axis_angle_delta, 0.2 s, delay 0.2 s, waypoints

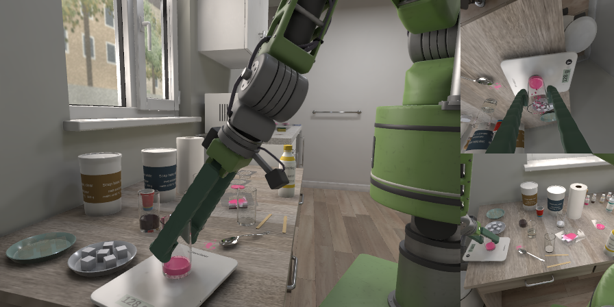R 392 621 852, 54 12 -83, -22 98 0, 58. Camera 0 940 1084, 63 -76 -14, -77 -64 1

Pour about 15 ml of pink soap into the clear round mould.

position: 0.1 -0.1 0.3; rotation: 0.13 0.75 -0.65 0.1; gripper: 4.8
